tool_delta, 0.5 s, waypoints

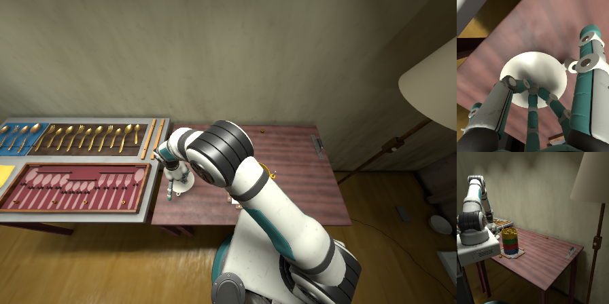R -240 804 352, 0 100 0, 100 0 -2, 16, tips 0 -14 146, 104 -34 137, 10 14 146, -9 13 146, -104 -34 137. Base. Camera 847, 0 84 54, 100 0 0

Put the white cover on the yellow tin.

R491540400500500471485t500510495i487504508m494492495r506493495l511504507
